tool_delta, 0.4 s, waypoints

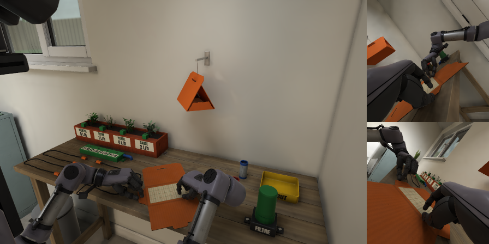R -10 531 646, -34 86 37, -58 -51 64, 0, tips 16 40 122, 22 59 125, 5 44 74, -11 40 66, -27 37 59. L -172 526 637, 61 79 1, -79 61 -3, 4, tips 15 -33 124, 22 -59 125, 5 -44 75, -11 -40 66, -27 -37 59. Base. Camera 549, -1 36 93, 100 2 0

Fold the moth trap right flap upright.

R501498505500500500507t498489503i500500500m500500500r500500500l500500500 L498487498500500500496t500499500i500500500m500500500r500500500l500500500 B500500500
